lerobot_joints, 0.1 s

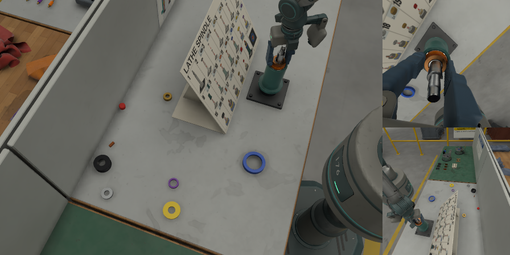R joints 56 43 113 -13 28 -139, 279 -412 189, -12 -1 -99, -99 -9 12, 45. Torso joints 344. Base. Camera 591 341 1116, 0 -46 -89, -100 -2 1
{"j1.pos": 55.8, "j2.pos": 42.6, "j3.pos": 113.3, "j4.pos": -13.2, "j5.pos": 28.2, "j6.pos": -139.0, "grip.pos": 50, "t1.pos": 344.2, "forward.pos": 0.0, "left.pos": 0.0, "turn_left.pos": 0.0}

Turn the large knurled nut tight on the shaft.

{"j1.pos": 55.9, "j2.pos": 42.5, "j3.pos": 113.2, "j4.pos": -12.6, "j5.pos": 28.6, "j6.pos": -136.7, "grip.pos": 41, "t1.pos": 344.2, "forward.pos": 0.0, "left.pos": -0.2, "turn_left.pos": 0.0}
